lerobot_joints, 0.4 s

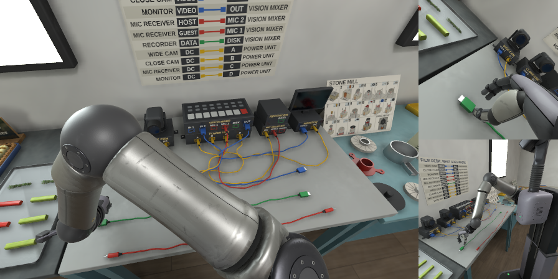R joints 125 -10 23 102 80 40 -29, 524 -25 52, 10 12 -99, 77 -64 0, 26, tips 13 20 105, 20 59 106, 6 58 105, -8 34 55. Torso joints 826. Base. Head -49 45. Camera 105 -62 641, 46 -53 -71, -75 -66 0
{"j1.pos": 124.7, "j2.pos": -9.5, "j3.pos": 23.3, "j4.pos": 101.6, "j5.pos": 80.4, "j6.pos": 40.5, "j7.pos": -28.7, "grip.pos": 32, "thumb_x.pos": 12.5, "thumb_y.pos": 19.8, "thumb_z.pos": 104.6, "index_x.pos": 19.9, "index_y.pos": 58.8, "index_z.pos": 105.6, "middle_x.pos": 5.7, "middle_y.pos": 58.3, "middle_z.pos": 105.2, "ring_x.pos": -8.2, "ring_y.pos": 34.0, "ring_z.pos": 55.3, "t1.pos": 826.0, "forward.pos": 0.0, "left.pos": 0.0, "turn_left.pos": 0.0, "pan.pos": -49.0, "tilt.pos": 45.0}

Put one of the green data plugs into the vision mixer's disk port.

{"j1.pos": 123.9, "j2.pos": -9.8, "j3.pos": 23.1, "j4.pos": 101.0, "j5.pos": 80.2, "j6.pos": 40.5, "j7.pos": -28.2, "grip.pos": 32, "thumb_x.pos": 12.7, "thumb_y.pos": 19.8, "thumb_z.pos": 104.6, "index_x.pos": 19.1, "index_y.pos": 58.6, "index_z.pos": 105.7, "middle_x.pos": 5.2, "middle_y.pos": 58.4, "middle_z.pos": 105.3, "ring_x.pos": -8.2, "ring_y.pos": 34.1, "ring_z.pos": 54.7, "t1.pos": 825.9, "forward.pos": -0.2, "left.pos": 0.1, "turn_left.pos": 0.0, "pan.pos": -49.0, "tilt.pos": 45.0}
